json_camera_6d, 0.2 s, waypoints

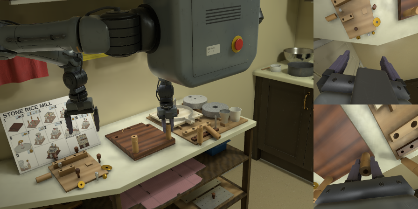R 58 127 1515, 6 92 37, 98 -13 15, 29. L -286 96 1162, 7 92 38, 99 -11 8, 94. Base. Camera 776, -6 -93 -37
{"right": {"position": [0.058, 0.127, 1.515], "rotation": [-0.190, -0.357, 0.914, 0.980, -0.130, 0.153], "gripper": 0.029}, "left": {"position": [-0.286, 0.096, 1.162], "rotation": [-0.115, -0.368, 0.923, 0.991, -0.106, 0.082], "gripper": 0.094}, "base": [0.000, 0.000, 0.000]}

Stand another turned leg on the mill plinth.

{"right": {"position": [0.058, 0.128, 1.515], "rotation": [-0.190, -0.359, 0.914, 0.980, -0.130, 0.153], "gripper": 0.046}, "left": {"position": [-0.286, 0.096, 1.161], "rotation": [-0.116, -0.368, 0.923, 0.991, -0.106, 0.082], "gripper": 0.094}, "base": [0.000, 0.000, 0.000]}
